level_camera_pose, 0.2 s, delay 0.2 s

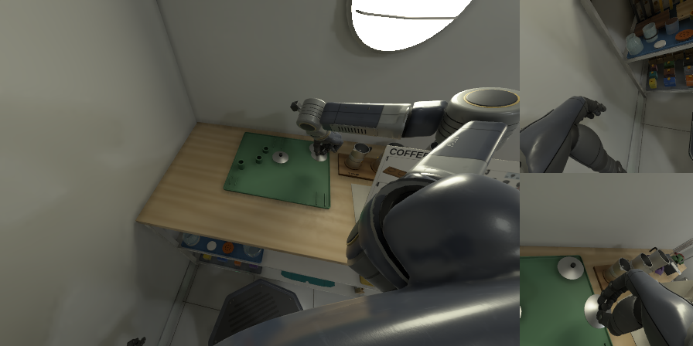R 227 507 484, -1 100 0, 88 1 48, 7, tips 15 35 124, 24 57 126, 6 57 125, -10 42 56, -22 41 51. L -376 852 -125, 0 100 0, 50 0 -87, 96, tips 15 12 123, 21 -106 124, 4 -106 125, -13 -107 122, -28 -104 102. Base. Camera 1454, 0 80 60, 100 0 0
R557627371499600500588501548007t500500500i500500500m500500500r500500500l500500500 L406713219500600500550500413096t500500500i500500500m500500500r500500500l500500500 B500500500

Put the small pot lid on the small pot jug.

R580622377500600500597500525000t502514496i499493497m500494497l501499500
